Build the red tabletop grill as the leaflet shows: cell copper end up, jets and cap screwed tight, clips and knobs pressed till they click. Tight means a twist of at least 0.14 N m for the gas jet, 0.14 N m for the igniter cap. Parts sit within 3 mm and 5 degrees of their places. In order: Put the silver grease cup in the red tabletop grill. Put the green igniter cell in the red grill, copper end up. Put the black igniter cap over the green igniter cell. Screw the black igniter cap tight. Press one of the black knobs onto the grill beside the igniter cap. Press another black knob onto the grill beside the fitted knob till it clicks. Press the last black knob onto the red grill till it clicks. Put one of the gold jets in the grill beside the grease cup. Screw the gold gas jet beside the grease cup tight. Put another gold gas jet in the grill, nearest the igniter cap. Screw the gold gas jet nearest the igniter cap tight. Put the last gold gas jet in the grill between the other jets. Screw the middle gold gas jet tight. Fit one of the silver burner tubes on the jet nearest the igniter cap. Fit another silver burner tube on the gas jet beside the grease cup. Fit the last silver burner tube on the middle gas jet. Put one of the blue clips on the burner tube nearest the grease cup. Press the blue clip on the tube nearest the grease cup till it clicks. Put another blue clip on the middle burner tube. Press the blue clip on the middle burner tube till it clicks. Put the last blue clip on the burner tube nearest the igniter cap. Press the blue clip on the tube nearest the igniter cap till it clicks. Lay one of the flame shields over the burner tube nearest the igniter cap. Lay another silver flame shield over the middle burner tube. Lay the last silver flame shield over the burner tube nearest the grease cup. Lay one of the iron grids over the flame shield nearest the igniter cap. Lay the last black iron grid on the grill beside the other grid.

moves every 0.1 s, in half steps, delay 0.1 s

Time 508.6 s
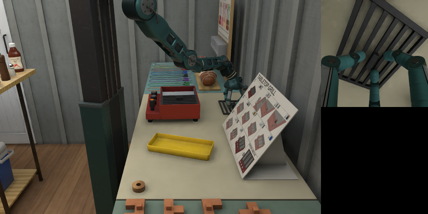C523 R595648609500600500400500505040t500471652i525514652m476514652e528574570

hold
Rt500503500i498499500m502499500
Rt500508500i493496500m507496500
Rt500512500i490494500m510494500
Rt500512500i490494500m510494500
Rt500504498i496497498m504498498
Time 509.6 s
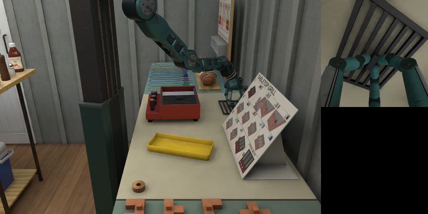C523 R595648609500600500400500505011t500482651i510506649m490506649e528574570

R500498500t500515493i492495495m508495495
Rt500514494i492495496m508495496
Rt500515493i493494496m507494496
Ri493494496m507494496
Rt500516492i493494495m507494495
R500496500i493493495m507493495
R500494500i493493495m507493495
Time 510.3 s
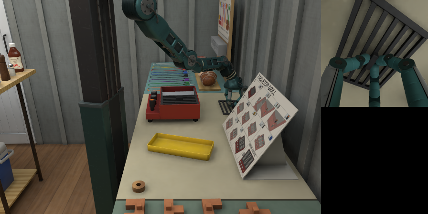C523 R595648609500600501400500505010t500482652i509505649m491505649e528574570

R500490500i494493495m506493495
R500484500i494493495m506492495
R500480500i494492496m506492496
R500478500t500515493i489494493m511494493
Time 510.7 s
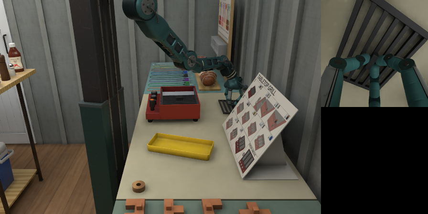C523 R595647609500600500400500505010t500482652i509505649m491505649e527574569

R500474500
R500476500
R500484500
hold
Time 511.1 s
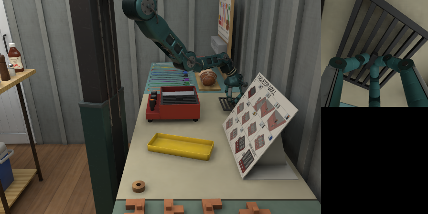C523 R595643609500600500400500505008t500481653i508504648m492504648e526575569

hold
R500492500
R500488500
R500484500
R499482498
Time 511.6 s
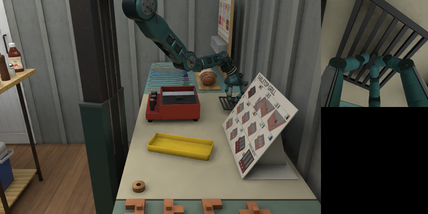C523 R595642609500600501400500505008t500481653i507504648m493504648e526575569

R499480498
R499480498
R500480500
R500482500
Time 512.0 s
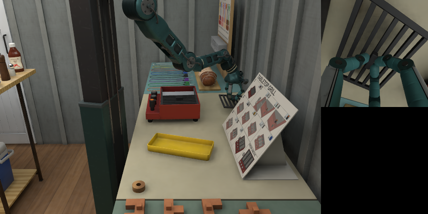C523 R595639609500600501400500505008t500481653i507504648m493504648e526576569

hold
hold
hold
R499482498
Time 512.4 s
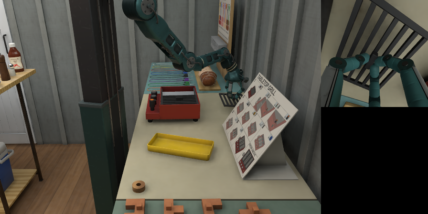C523 R595637609500600500400500505008t500481653i507504648m493504648e526576569

R497470500500504500500
R497470502503512500500
R492476503507518500500
R488478504509524499500
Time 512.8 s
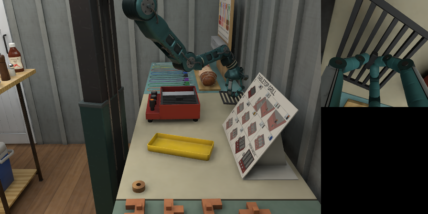C523 R595634609499600501400499508008t500481653i507504648m493504648e526576569

R485478506509530499500
R480480510510534500500
R479480512513536501500
R479482512514536502500
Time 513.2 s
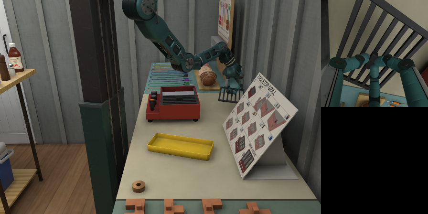C523 R592630611501600509405498532008t500481653i507504648m493504648e523577569

R480482514516536501500
R482484513516536501500
R484484512514536502500
R488482511514536502500
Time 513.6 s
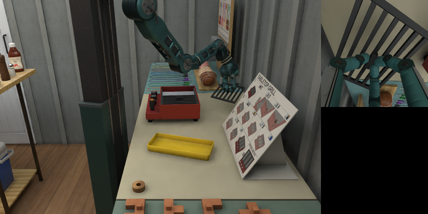C523 R588627614504598519415493552008t500481653i507504648m493504648e522578569

R490482510517536503500
R491482509517536503500
R493484507517536503500
R496484508518534502500
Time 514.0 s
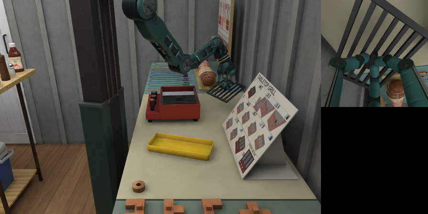C523 R586624617508596528432484571007t500481653i507504648m493504648e521578569

R496484505518534504500
R498484504518534504500
R499484506520534503500
R499486506520534503500
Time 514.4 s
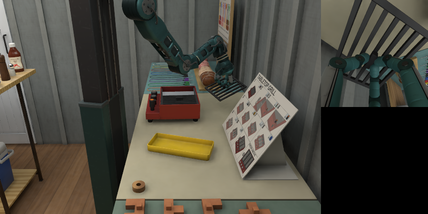C523 R586622619514591538452473584007t500481653i507504648m493504648e521579569

R501486504518534504500
R500488503518534504500
R500490503520532503500
R500490503521532505500
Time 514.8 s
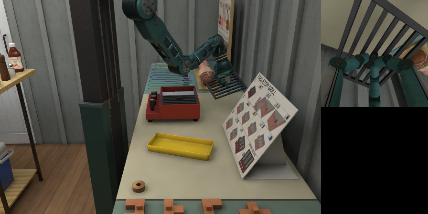C523 R586619620524585546478458588007t500481653i507504648m493504648e520580567

R500492503521534505500
R500492503521534505500
R500496503519532506500
R498496504519532506500
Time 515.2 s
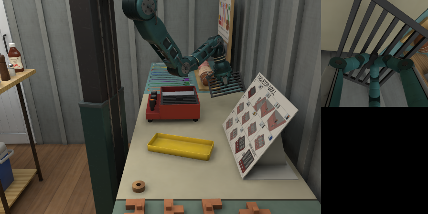C523 R587618621533579552500445584007t500481653i507504648m493504648e519582565

R497498502519534506500
R497496502521534505500
R497494502521534505500
R497494502519534506500
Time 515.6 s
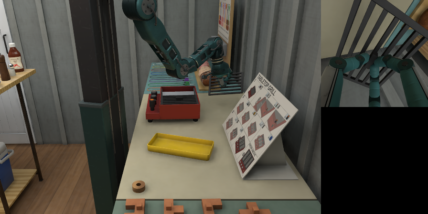C523 R587619622541574553520436574007t500481653i507504648m493504648e518583564

R495494503517534507500
R495492503517534507500
R492492503519534509500
R492492503519534509500
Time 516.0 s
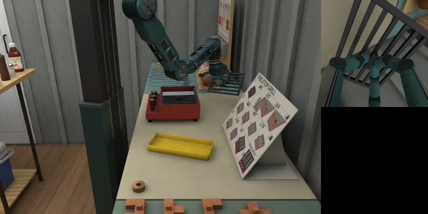C523 R587618623551570551540429558007t500481653i507504648m493504648e516584563

R492490503516530508500
R496490501511518505500
R497494500
hold
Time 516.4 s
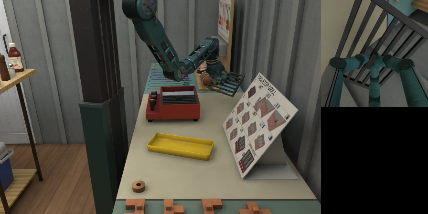C523 R586617624557567547554426540007t500481653i507504648m493504648e515585562

R499496498500500500500
hold
hold
hold
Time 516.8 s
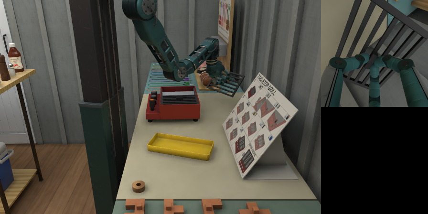C523 R586617624557568547555426540007t500481653i507504648m493504648e515585562

hold
hold
R497494500
hold
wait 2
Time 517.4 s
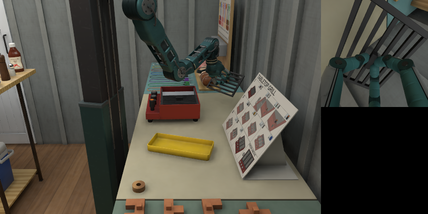C523 R586616624557568547555426540007t500481653i507504648m493504648e515585563

R496492501508514504500
R494488502513528508500
R491484504517534510500
R491482504516534513500
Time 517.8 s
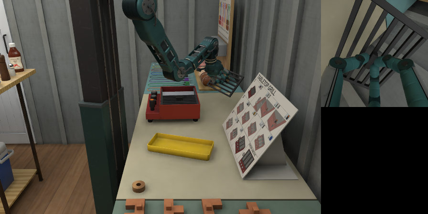C523 R585615624561567542563427525007t500481653i507504648m493504647e514585563

R490482503516534513500
R491480504516534513500
R489480505515534514500
R489478505515532514500
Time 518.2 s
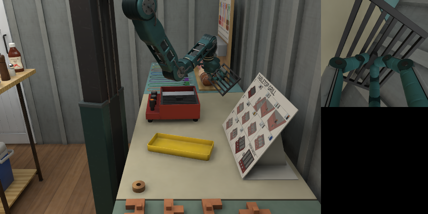C523 R583612625564569534574432500007t500481653i507504648m493504647e515585564

R489478505514532517500
R489476505514532517500
R489474505514532517500
R489474505514532517500
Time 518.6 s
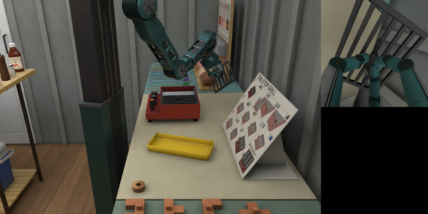C523 R582608626563573527578441478007t500481653i507504648m493504647e515584565

R487474506513532518500
R486474505513532518500
R483474504512532521500
R483474504512530521500
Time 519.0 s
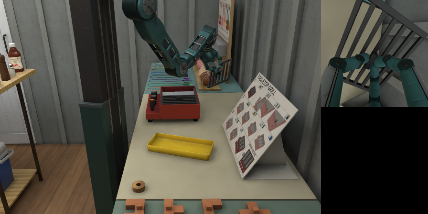C523 R579604627558579519577455455007t500481653i507504648m493504647e517582567

R480474502512530521500
R478474501511530522500
R472478498509530523500
R468482496509530523500
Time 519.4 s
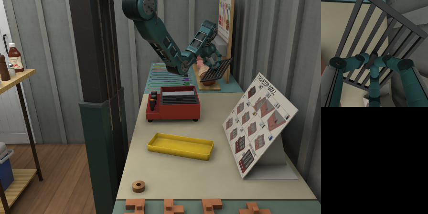C523 R575599628548587514571471435007t500481653i507504648m493504647e519580569

R458490493509530526500
R449498490507528527500
R439506487504528527500
R434510486503528525500
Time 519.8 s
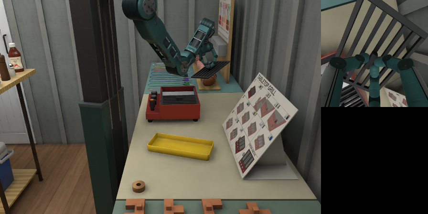C523 R563599626532594509557489419007t500481653i507504648m493504647e517581568

R430514484503530525500
R424518480503530525500
R419522479503530525500
R417522480503530525500
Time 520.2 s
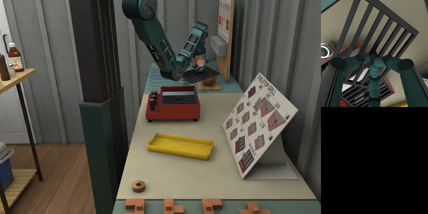C523 R550603623518598506542498409007t500481653i507504648m493504648e512585565

R419524479500530524500
R423524481500530524500
R431524483501530522500
R442524485501528519500
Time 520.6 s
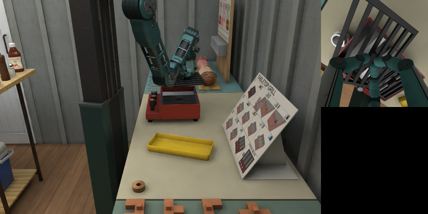C523 R533609619502600505520504402007t500481653i507504648m493504648e503591559

R457522489500526514500
R470518492499522513500
R481516494500520510500
R489518495501516509500
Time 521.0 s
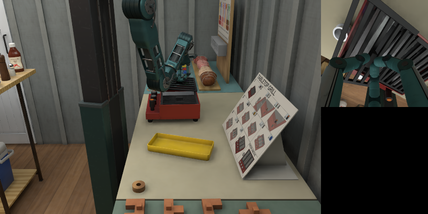C523 R524615617491599505500505400007t500481653i507504648m493504648e496594552

R495520496
R498520497
R499512498500500500500
hold
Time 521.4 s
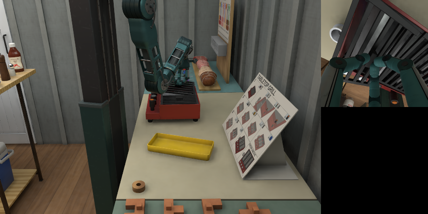C523 R523619616489599506496505400007t500481653i507504648m493504648e494595550

hold
hold
R500494503492500499500
R496494505483500497500
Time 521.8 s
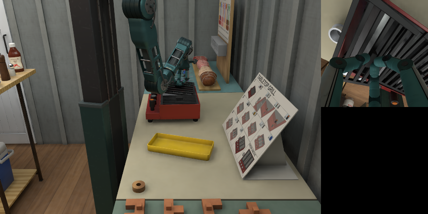C523 R523619616489599505496505400007t500481653i507504648m493504648e494595550

R496494505479498495500
R497496502481498494500
R502498499489500495500
R505502497497500495500
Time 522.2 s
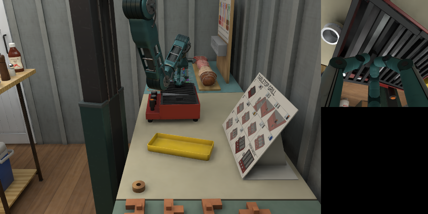C523 R522619617493599490497490401007t500481653i507504648m493504648e496593556

R507504495
R504504495502500499500
R502502499
hold
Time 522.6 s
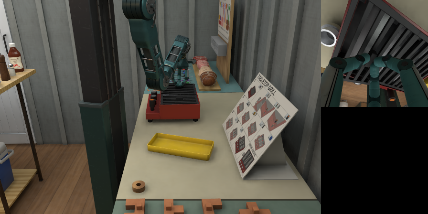C523 R523620616495599491497491400007t500481653i507504648m493504648e495594555

hold
R503496498
R503496498
R502496499498498504500
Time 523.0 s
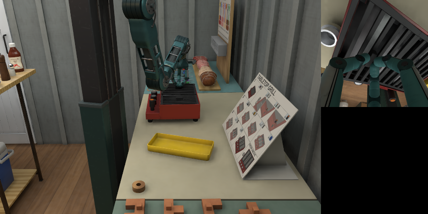C523 R523621617494599491497490400007t500481653i507504648m493504648e495594556

R500498500495498506500
R500500503491498504500
R498504504490500503500
R500504503490500500500
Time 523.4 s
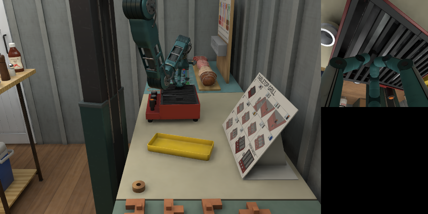C523 R523621617492599486499485401007t500481653i507504648m493504648e496593557

R501504502492500499500
R501502502494500495500
R501502502497500492500
R501504502500500493500
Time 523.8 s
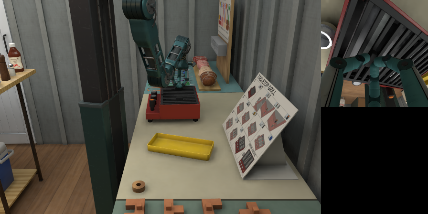C523 R523623617494598480498479402007t500481653i507504648m493504648e497592560

R500504500501500494500
hold
R501498502500500497500
hold
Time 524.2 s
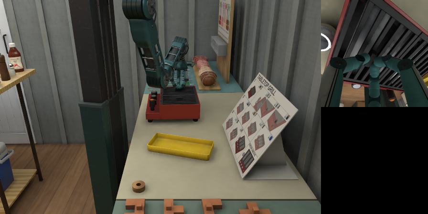C523 R523624617497598480498479402007t500481653i507504648m493504648e496592559

R502496499
R502496499
R502500499i493496495m507496495
R502500499500500500500t500511495i497499498m503499498
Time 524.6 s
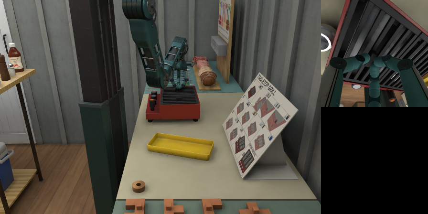C523 R523624617498598479498479402007t500481653i507504648m493504648e495592559

Rt500502498i507504502m493504502
Rt500495500i514508505m486508505
Rt500494500i515508505m486508505
Rt500493501i510506503
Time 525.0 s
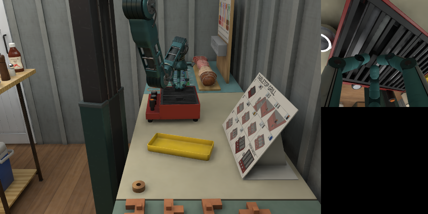C523 R523624617498598480498479402021t500479652i515509651m485509651e495592560

Rt500498500i504502501m496502501
hold
R500498500
R500492500
R500482500
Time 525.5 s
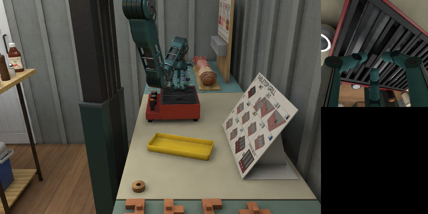C523 R523624617498598479497479402033t500475652i521512653m479512653e496592560

R500476500
R500476500
R499486498
R500494500
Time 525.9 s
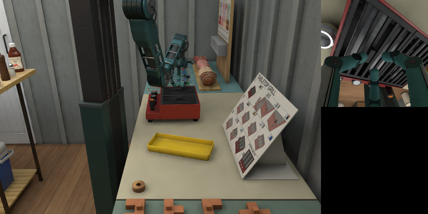C523 R523620617498598480498480402033t500475652i521512653m479512653e496592561

hold
R500500500
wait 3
R500502500
hold
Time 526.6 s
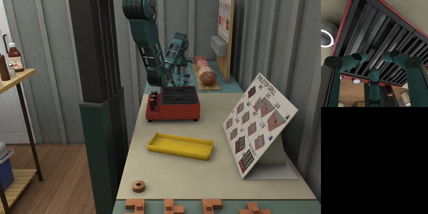C523 R523619617498598480498479402033t500475652i521512653m479512653e497592561

hold
hold
R500472500t500494500i505503500m495503500
R500444500t500489500i510506500m490506500
R501436502t500484500i514508500m486508500
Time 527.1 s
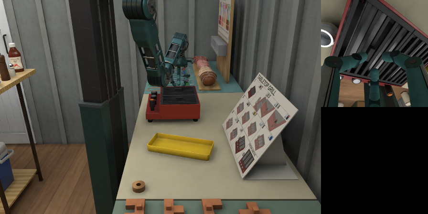C523 R523617617498598479498479402035t500474652i522513653m478513653e497591562

R500448500t500486500i513507500m487507500
R500470500
hold
hold
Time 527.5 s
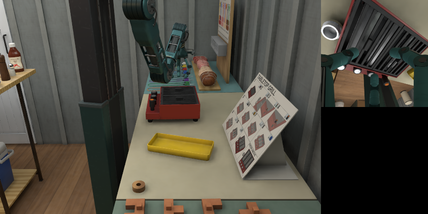C523 R523607617498598480497480402070t500457652i537521653m463521653e500589567

hold
hold
hold
hold
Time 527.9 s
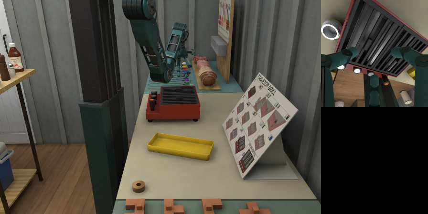C523 R523607617498598480497479402071t500456652i538522653m462522653e500589567

hold
hold
hold
hold
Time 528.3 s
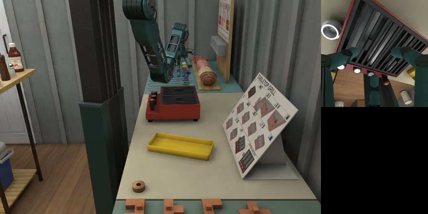C523 R523607617498598479497479402071t500456652i538522653m462522653e500589567

done
